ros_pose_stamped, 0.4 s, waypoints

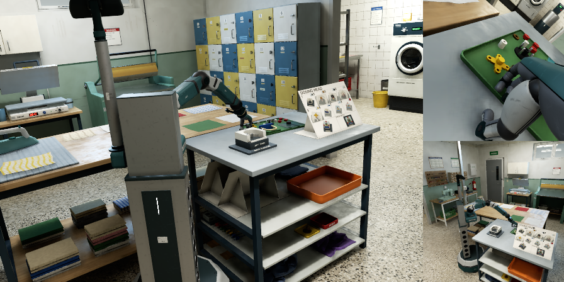R 675 -410 2, 10 9 -99, 70 -71 0, 21, tips 17 22 106, 17 73 108, 6 43 74. Base. Camera -1533 -404 624, 95 10 -29, 8 -99 -8
pose: {position: {x: 0.6749, y: -0.4098, z: 0.0015}, orientation: {x: -0.923, y: -0.379, z: -0.062, w: 0.024}}
gripper: {position: 0.0214}
thumb: {thumb_x: 0.0166, thumb_y: 0.0216, thumb_z: 0.1065}
index: {index_x: 0.0165, index_y: 0.0726, index_z: 0.1077}
middle: {middle_x: 0.0065, middle_y: 0.0434, middle_z: 0.0740}
base: {forward: 0.0000, left: 0.0000, turn_left: 0.000}

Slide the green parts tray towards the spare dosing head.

pose: {position: {x: 0.6447, y: -0.3694, z: 0.0011}, orientation: {x: -0.919, y: -0.388, z: -0.059, w: 0.025}}
gripper: {position: 0.0207}
thumb: {thumb_x: 0.0165, thumb_y: 0.0217, thumb_z: 0.1067}
index: {index_x: 0.0166, index_y: 0.0708, index_z: 0.1076}
middle: {middle_x: 0.0063, middle_y: 0.0435, middle_z: 0.0748}
